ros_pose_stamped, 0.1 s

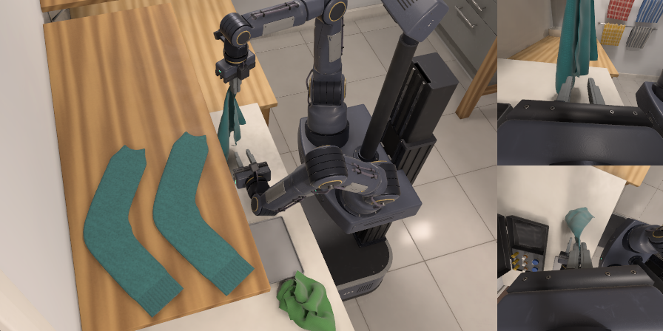R 407 -151 342, 0 0 -100, -93 -37 0, 2. L 406 -64 118, 1 -98 -17, -100 -1 0, 29. Base. Camera 724 866 1466, -20 -54 -82, -95 30 3
right_pose: {position: {x: 0.4070, y: -0.1506, z: 0.3424}, orientation: {x: 0.828, y: -0.561, z: -0.002, w: 0.001}}
right_gripper: {position: 0.0019}
left_pose: {position: {x: 0.4060, y: -0.0639, z: 0.1178}, orientation: {x: 0.544, y: -0.539, z: 0.457, w: 0.452}}
left_gripper: {position: 0.0289}
base: {forward: 0.0000, left: 0.0000, turn_left: 0.000}

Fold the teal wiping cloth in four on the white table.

right_pose: {position: {x: 0.4057, y: -0.1505, z: 0.3428}, orientation: {x: 0.828, y: -0.561, z: -0.002, w: 0.001}}
right_gripper: {position: 0.0000}
left_pose: {position: {x: 0.4061, y: -0.0681, z: 0.1168}, orientation: {x: 0.543, y: -0.540, z: 0.456, w: 0.453}}
